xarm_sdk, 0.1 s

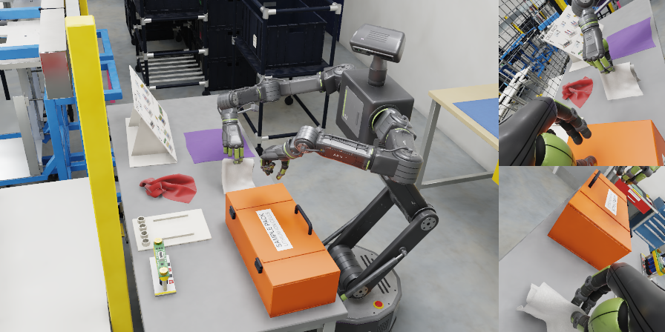R 539 -24 118, 1 0 -100, 1 100 0, 0, tips 16 42 123, 24 58 125, 6 56 124, -10 43 56, -22 42 51. L 482 263 239, 5 -7 -100, -58 81 -9, 21, tips 15 -29 125, 23 -65 126, 6 -65 125, -10 -40 66, -22 -39 59. Base. Camera 965 1687 1257, -22 -80 -55, -97 25 3
right.set_servo_cartesian([539.3, -24.5, 117.8, -179.9, 0.4, 179.2])
right.set_gripper_position(0)
right.move_thumb(16.0, 42.4, 122.9)
right.move_index(23.8, 58.3, 124.6)
right.move_middle(6.4, 56.0, 124.5)
right.move_ring(-10.1, 42.7, 55.8)
right.move_little(-21.8, 41.7, 51.1)
left.set_servo_cartesian([481.9, 262.7, 238.6, -175.0, 0.0, -144.7])
left.set_gripper_position(190)
left.move_thumb(15.2, -28.7, 124.7)
left.move_index(23.4, -65.2, 125.7)
left.move_middle(6.4, -65.1, 125.4)
left.move_ring(-9.8, -40.4, 65.9)
left.move_little(-21.7, -39.5, 59.5)
base.move(0.0, 0.0, 0.0)

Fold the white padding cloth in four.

right.set_servo_cartesian([539.3, -24.6, 117.7, -179.9, 0.4, 179.2])
right.move_thumb(17.6, 57.3, 116.7)
right.move_index(22.3, 50.2, 121.6)
right.move_middle(5.8, 48.1, 120.4)
right.move_ring(-10.6, 42.2, 56.3)
right.move_little(-21.4, 41.7, 51.1)
left.set_servo_cartesian([481.9, 262.8, 238.6, -175.0, 0.0, -144.7])
left.move_thumb(14.9, -28.2, 124.6)
left.move_middle(5.9, -65.2, 125.4)
left.move_ring(-9.8, -40.4, 66.0)
left.move_little(-21.5, -39.5, 59.6)
base.move(-0.1, 0.0, 0.0)
